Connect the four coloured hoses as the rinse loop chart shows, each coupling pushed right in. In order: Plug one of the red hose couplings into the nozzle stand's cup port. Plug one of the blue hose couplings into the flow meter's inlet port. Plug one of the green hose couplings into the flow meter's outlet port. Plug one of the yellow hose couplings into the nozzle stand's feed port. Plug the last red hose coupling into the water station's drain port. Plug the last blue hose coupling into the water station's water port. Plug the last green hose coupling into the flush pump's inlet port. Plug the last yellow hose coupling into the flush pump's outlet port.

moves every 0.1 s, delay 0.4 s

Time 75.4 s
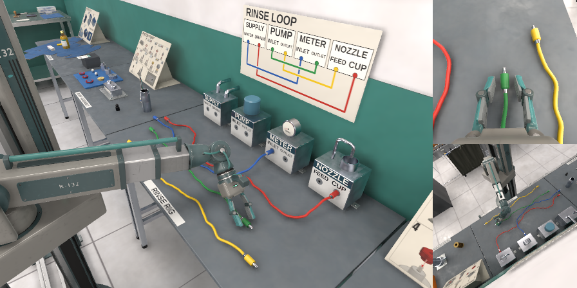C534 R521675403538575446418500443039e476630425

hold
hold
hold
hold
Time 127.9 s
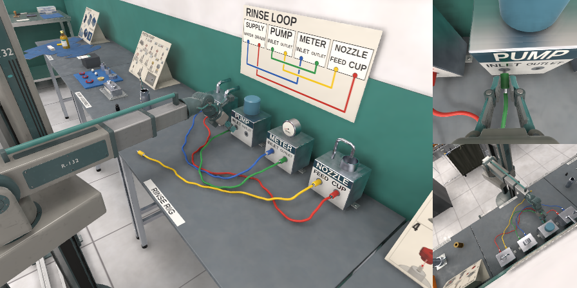C534 R515664525553576539559501419017e468620485

R511500508
R511500508
R510500507
hold
R508500505501500498500
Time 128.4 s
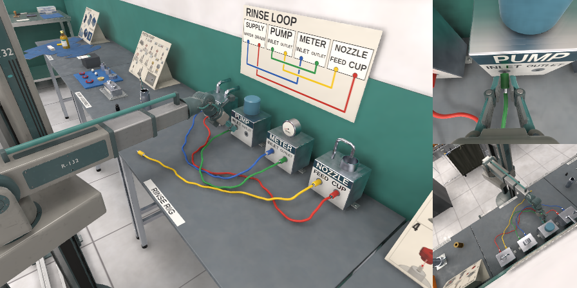C534 R516664526552576539559501419017e469620486

hold
hold
R503500502
R499500499
R498500498
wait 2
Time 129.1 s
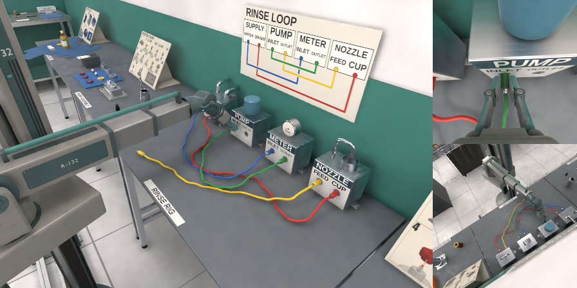C534 R517664526552576538559501419017e470620487

R498499498500500500514
hold
hold
hold
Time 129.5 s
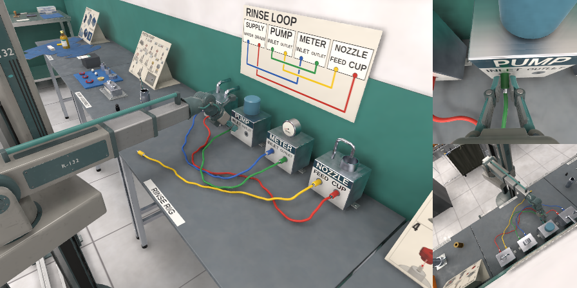C534 R517664526553575539559501419017e469621486

hold
hold
R495491496500500500507
R487480491
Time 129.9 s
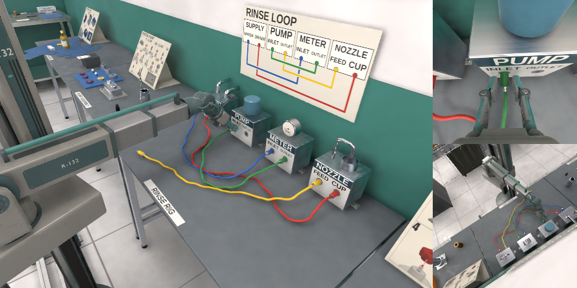C534 R517664526553575539559501419031e469620486

R474470484500497500500
R463468480500492500500
R454476478499482500500
R449485479499474500500
R448494480500468500500
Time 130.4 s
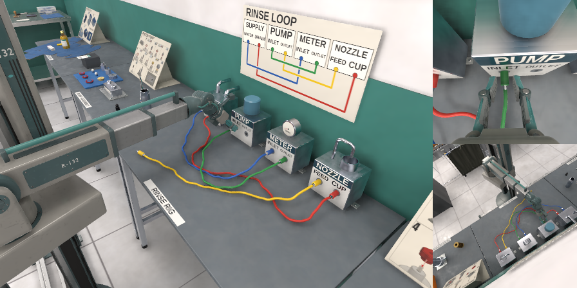C534 R515661525553575539559501419036e467618485

R448498481500465501500
R449499481500464501500
R448500481500464501500
R448500481500465500500
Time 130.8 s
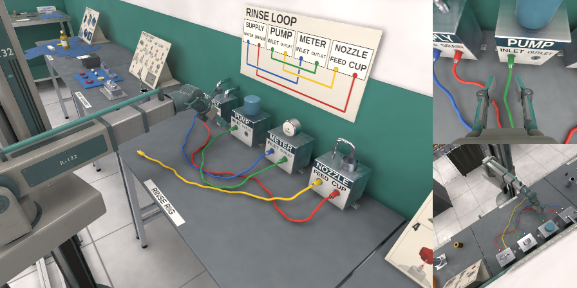C534 R500652517545575547572500431038e457610473

R448501481500465500500
R448502481499464500500
R448503480499464501500
R448504480499464501500
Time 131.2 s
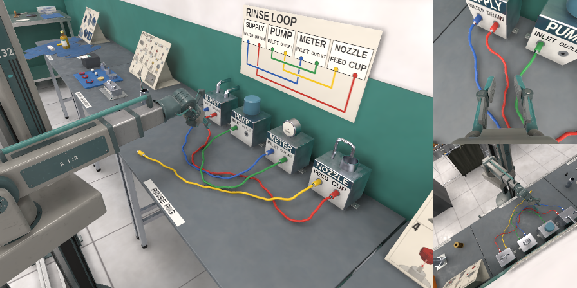C534 R482651511521576562594500467038e451610459

R448505479500464501500
R449507480500464500500
R449509479500465500500
R447511479499467500500
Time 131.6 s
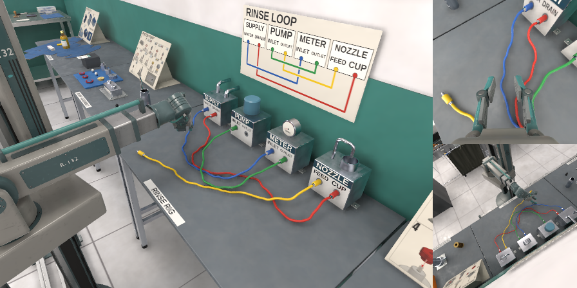C534 R463652504494576564600500509038e447610451

R446513480499471501500
R450516486499479501500
R457517494
R469515501500496500500
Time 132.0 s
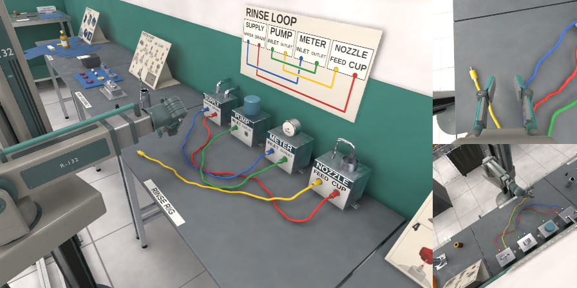C534 R444654496468576556587499550038e444612448

R480511504
R489507505
R494504504
hold
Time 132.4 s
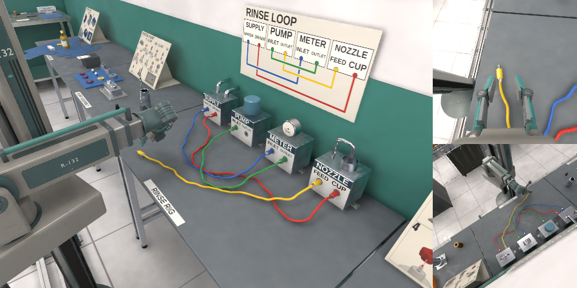C534 R427659491454577545570500572038e435616449

R499501501
hold
hold
R500511500499498500500
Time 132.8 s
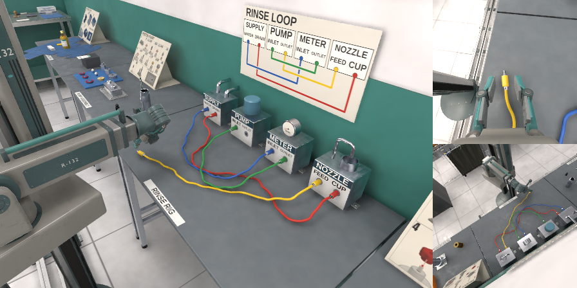C534 R421662493453577544569500572038e430618450

R499521501499496499500
R499528502499495499500
R499527501499496499500
R499521500
R500515500
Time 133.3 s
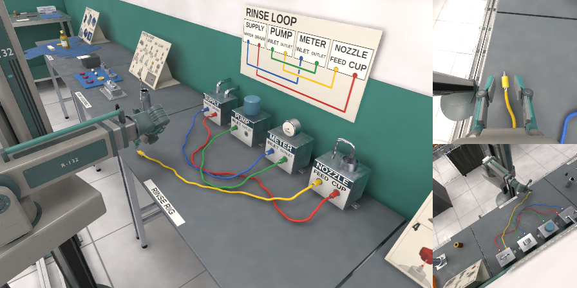C534 R421663493453577544569500573038e430619450

R500510500
R500506500
R500503500
hold
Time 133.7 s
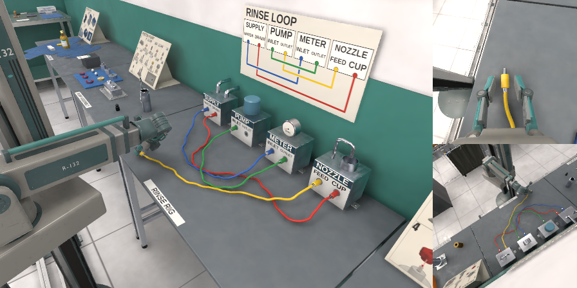C534 R420673493452578541565500576038e431626452

R500500500500500500462
R500500500
hold
hold
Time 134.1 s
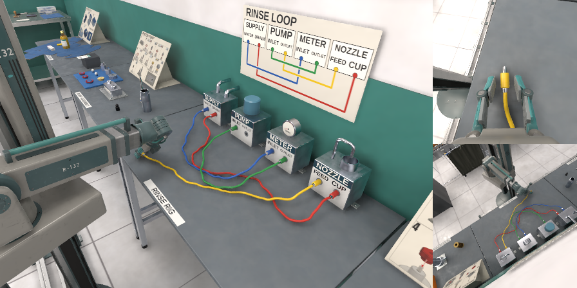C534 R420675493452578541565501576038e430628452

hold
hold
hold
hold
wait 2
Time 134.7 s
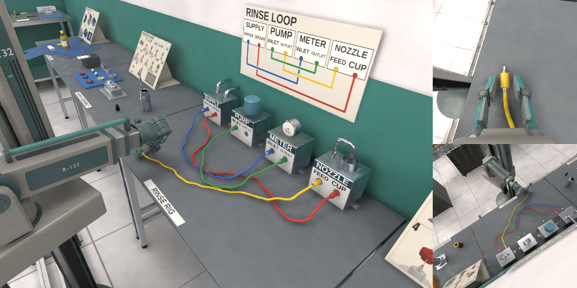C534 R420676493452578541565501576029e430628452

R500498500
R501489499
R502478499
R502466498
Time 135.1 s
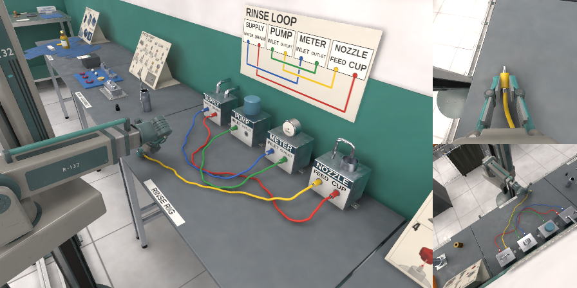C534 R420676493452578541565501576017e430628452

R502461498
R502471498
R501485499
hold
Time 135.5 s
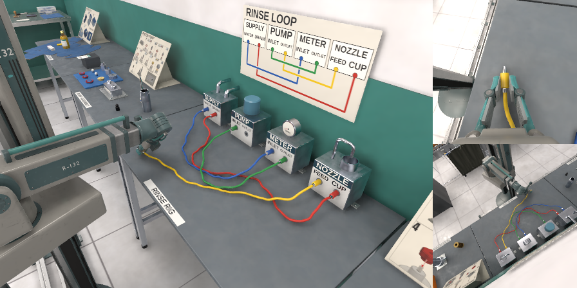C534 R421671493452578540565501576017e431626452

hold
hold
R513498502500502500500
R527496505500506500500
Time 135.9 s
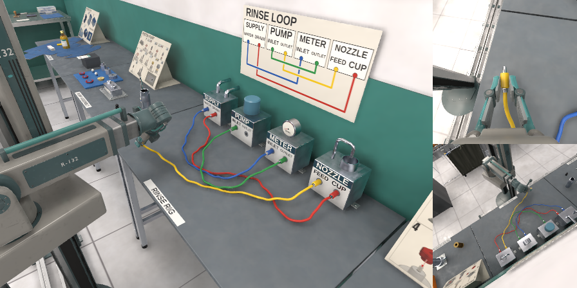C534 R421662492452578540565501576017e431617452

R544494508500515500500
R553494509500524500500
R556495509501532500500
R556496509501535500500
R555497509501537500500
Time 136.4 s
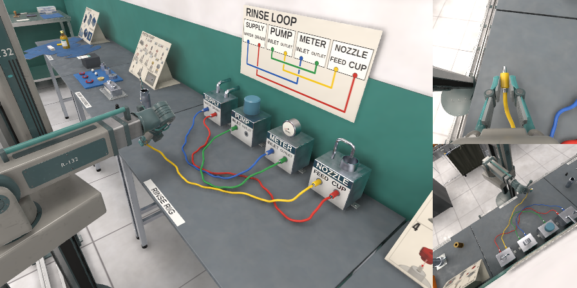C534 R427661493453578543568501573017e434617452

R556498509500537499500
R556499509500537499500
R555499509500537499500
R555499508501537500500
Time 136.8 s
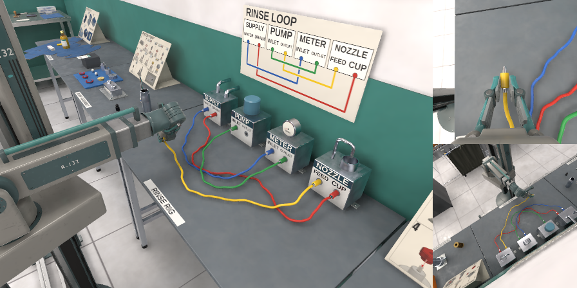C534 R446659497472577557590501543016e443615449

R555498507501537499500
R556498507500537499500
R556499507500537499500
R555499508500537499500
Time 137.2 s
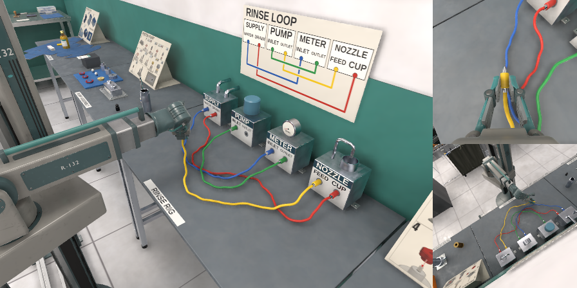C534 R466659500500577564600501500016e447615448

R555500507500537499500
R557502506500536499500
R560506505500533499500
R557513505500523499500
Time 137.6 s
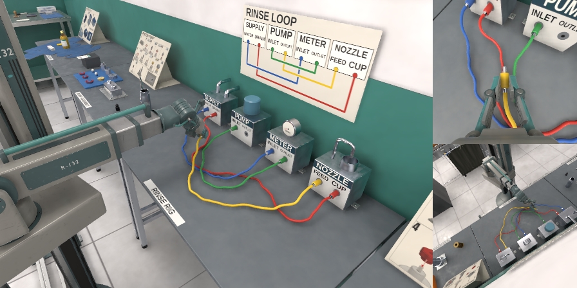C534 R486658502527577558590501456016e451615452

R551517505500513499500
R538514506
R527508507
R515502508
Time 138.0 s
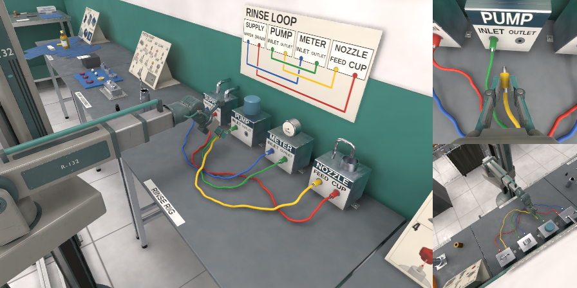C534 R507659504549577542565500424016e458615463

R509501506
R505500504
hold
R501500501
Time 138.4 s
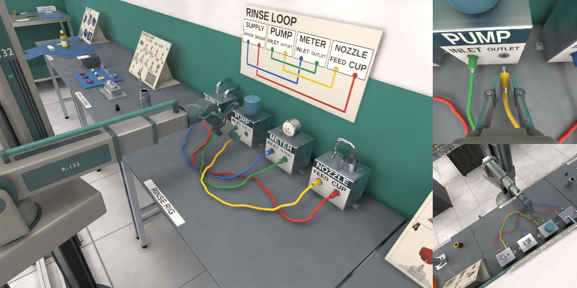C534 R520664506552577538559500419016e470619469

hold
hold
hold
hold
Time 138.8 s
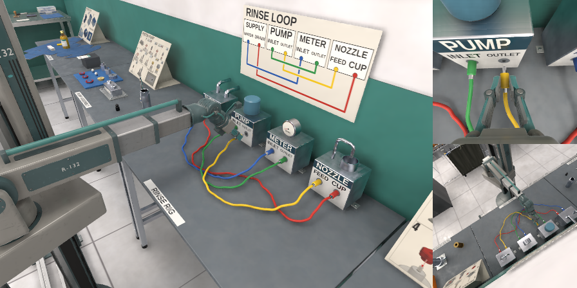C534 R522664508552576538559500419016e473620470

R503501502
R505501505
R507501506
R508501506
R509500506
R509500506
R506500505
hold
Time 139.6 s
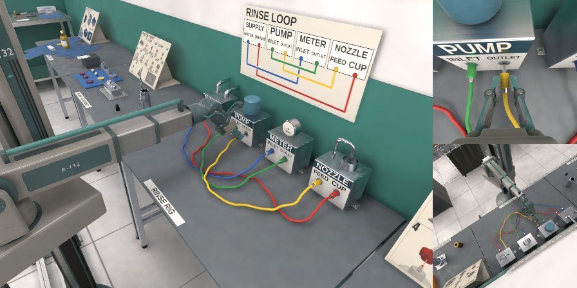C534 R523664509552576538559500419016e474620472

hold
hold
R505501504
R509500507
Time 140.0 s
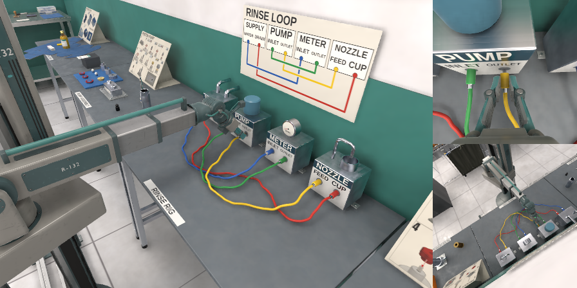C534 R526664511552577538559500419016e477620474

R511500508
R511501509
R509501507
R508501506
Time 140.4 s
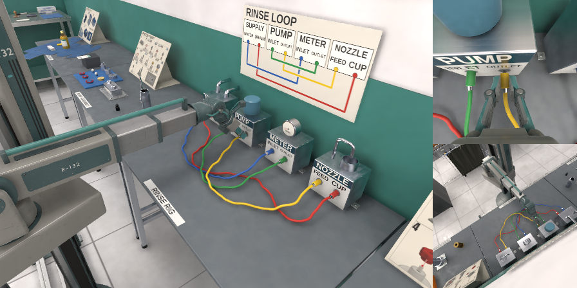C534 R526664511552577538559500419016e477620474

hold
hold
R503501503
R499501500
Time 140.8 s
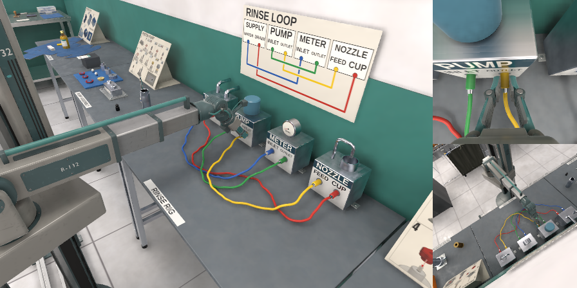C534 R527664512551578537559500419016e479620476

R498501499
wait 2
R498500499500500501515
R498500499500500501514
hold
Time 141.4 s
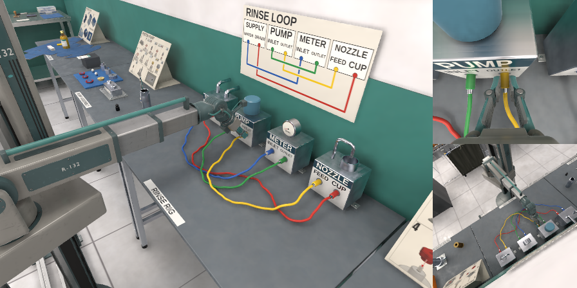C534 R527664512552577538559500419016e478620475

hold
hold
hold
hold
